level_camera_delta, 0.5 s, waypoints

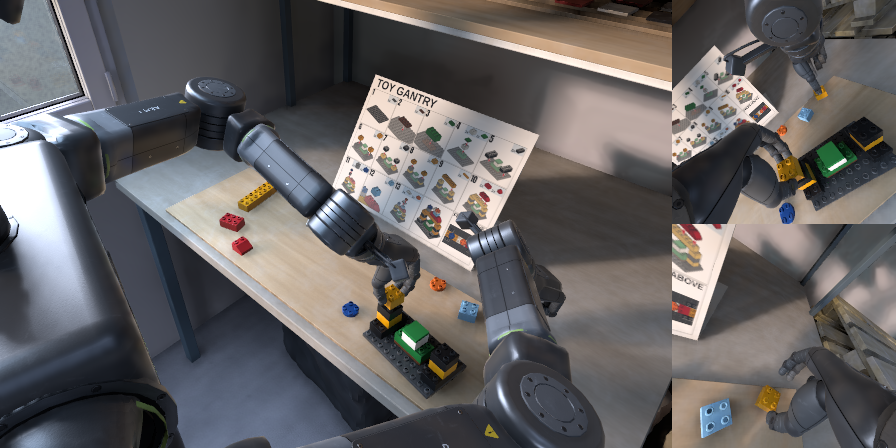R 323 645 549, 0 100 1, 93 -1 37, 53, tips 15 13 125, 24 81 125, 6 81 125, -9 40 65, -22 40 59. L 98 603 556, 0 100 0, -80 0 -60, 26, tips 14 -24 124, 24 -65 125, 6 -66 125, -10 -43 56, -22 -42 51. Base. Camera 705, 0 63 78, 100 0 0

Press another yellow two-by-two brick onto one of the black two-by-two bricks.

R500500500500500500501t500500500i500501500r500500500l500500499 L499502498501496500486t502476493i498511497m500511496r500500500l500500500 B500500500
